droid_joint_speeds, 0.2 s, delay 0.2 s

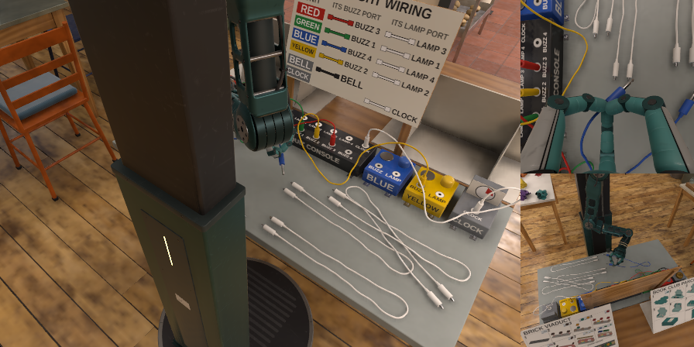R joints -63 -20 100 -58 -100 -92, 241 15 85, 12 -43 -89, -83 46 -33, 0, tips 0 -9 137, 5 3 134, -8 5 138. Torso joints 808. Base. Camera -417 -411 781, 57 43 -70, 60 -80 1

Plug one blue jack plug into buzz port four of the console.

[0.54, 0.08, 0.03, -0.24, 0.10, 0.22, 0.92, 0.000, 0.000, 0.000, 0.000, 0.000, 0.000, 0.000, 0.000, 0.000, 0.000, 0.000, 0.000, 0.00]
